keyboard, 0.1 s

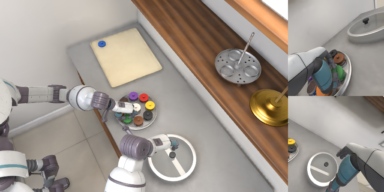R 60 1080 402, 0 100 0, 92 0 40, 119, tips 21 -14 152, 30 130 154, 6 130 155. L -101 1306 691, 7 100 2, -97 8 -25, 2, tips 24 -41 131, 27 -71 134, 9 -55 79. Base. Camera 1353, 0 84 54, 100 0 0

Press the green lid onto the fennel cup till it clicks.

L> r5 x2 thumb 0 2 0 index 0 -2 1
